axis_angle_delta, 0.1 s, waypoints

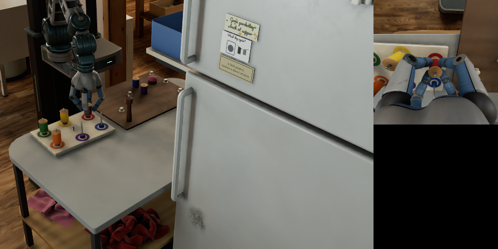R 492 -247 62, 0 0 -100, 68 73 0, 26, tips 0 -23 157, 21 0 157, 0 22 158, -23 0 158. Camera 1808 -1103 988, -57 62 -54, 70 71 7

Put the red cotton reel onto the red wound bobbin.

position: 0.0 0.0 -0.1; rotation: -0.70 0.70 -0.14 0.1; gripper: 1.6; thumb: 0.0 0.2 -0.1; index: -0.2 0.0 -0.1; middle: -0.1 -0.4 -0.2; ring: 0.4 0.0 -0.2
